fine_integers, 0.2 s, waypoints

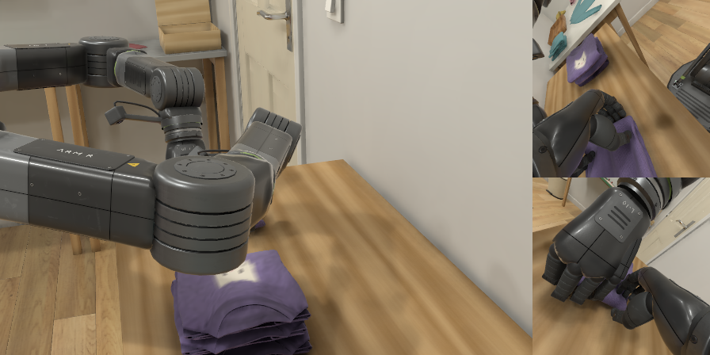R 501 -52 23, 3 15 -99, 16 97 15, 28, tips 15 25 124, 21 68 125, 4 69 125, -12 69 122, -28 71 109. L 399 -33 22, 3 17 -98, 17 97 17, 28, tips 15 -26 124, 21 -68 125, 4 -69 125, -12 -69 122, -28 -71 109. Base. Camera 147 -993 489, 36 86 -37, 91 -40 -5
50076,-5230,2253,2585,31043,2388,2823,1503,2525,12409,2120,6844,12516,384,6852,12507,-1239,6889,12191,-2761,7098,10937,39944,-3266,2242,2675,31065,2722,2786,1489,-2563,12443,2104,-6845,12503,387,-6852,12526,-1217,-6927,12195,-2758,-7105,10933,0,0,0

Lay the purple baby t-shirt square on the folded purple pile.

50052,-5271,1740,2595,31119,2139,2828,1519,2519,12406,2150,6781,12544,381,6872,12516,-1241,6883,12194,-2748,7051,10938,39966,-3202,1642,2676,31064,2570,2815,1451,-2526,12447,2102,-6863,12507,389,-6870,12532,-1219,-6887,12195,-2738,-7120,10938,-7,-6,-3
